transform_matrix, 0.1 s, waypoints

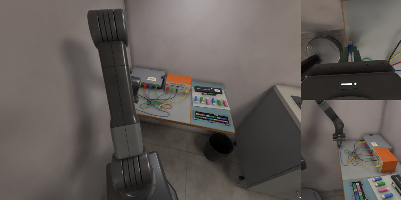R 515 -42 838, 10 18 -98, 87 -49 0, 15. Camera -90 -21 1516, 67 -18 -72, -26 -97 0
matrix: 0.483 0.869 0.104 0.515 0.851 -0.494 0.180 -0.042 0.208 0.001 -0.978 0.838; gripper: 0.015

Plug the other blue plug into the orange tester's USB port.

matrix: 0.692 0.706 0.148 0.515 0.691 -0.708 0.146 -0.099 0.208 0.001 -0.978 0.906; gripper: 0.000
